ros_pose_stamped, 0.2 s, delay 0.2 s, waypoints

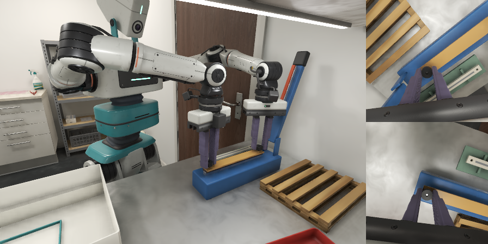R 517 -71 106, 0 0 -100, 24 97 0, 25. L 608 134 107, 0 0 -100, -81 -59 0, 26. Base. Camera 759 -511 398, -58 75 -31, 79 61 -1
right_pose: {position: {x: 0.5167, y: -0.0706, z: 0.1061}, orientation: {x: 0.123, y: 0.992, z: 0.001, w: 0.001}}
right_gripper: {position: 0.0254}
left_pose: {position: {x: 0.6080, y: 0.1340, z: 0.1073}, orientation: {x: 0.891, y: -0.453, z: 0.001, w: 0.000}}
left_gripper: {position: 0.0256}
base: {forward: 0.0000, left: 0.0000, turn_left: 0.000}

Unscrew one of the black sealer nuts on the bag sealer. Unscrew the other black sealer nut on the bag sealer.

right_pose: {position: {x: 0.5162, y: -0.0705, z: 0.1052}, orientation: {x: 0.214, y: 0.977, z: 0.000, w: 0.001}}
right_gripper: {position: 0.0364}
left_pose: {position: {x: 0.6082, y: 0.1339, z: 0.1060}, orientation: {x: 0.844, y: -0.536, z: 0.001, w: 0.000}}
left_gripper: {position: 0.0356}
base: {forward: -0.0001, left: 0.0000, turn_left: 0.000}
